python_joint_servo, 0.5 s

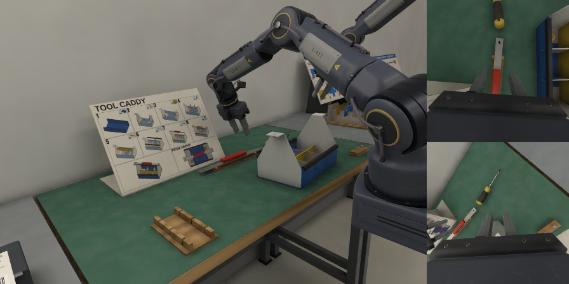R joints -51 17 -52 118 -19 23 -123, 481 -221 1070, 50 -2 -87, -59 -74 -32, 22. L joints -23 68 -36 53 41 69 80, 639 37 963, 0 -42 -91, -100 0 0, 46. Torso joints 575. Base. Camera -103 781 1253, 74 -60 -30, -65 -76 -6
right.servo_j([-0.894, 0.301, -0.909, 2.053, -0.332, 0.395, -2.148])
right.gripper.move(0.022)
left.servo_j([-0.397, 1.180, -0.636, 0.929, 0.722, 1.203, 1.399])
left.gripper.move(0.046)
torso.move(0.575)
base.move(0.000, 0.000, 0.000)

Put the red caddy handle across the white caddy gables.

right.servo_j([-0.893, 0.300, -0.909, 2.054, -0.332, 0.393, -2.149])
left.servo_j([-0.310, 1.205, -0.617, 0.960, 0.727, 1.157, 1.298])
left.gripper.move(0.038)
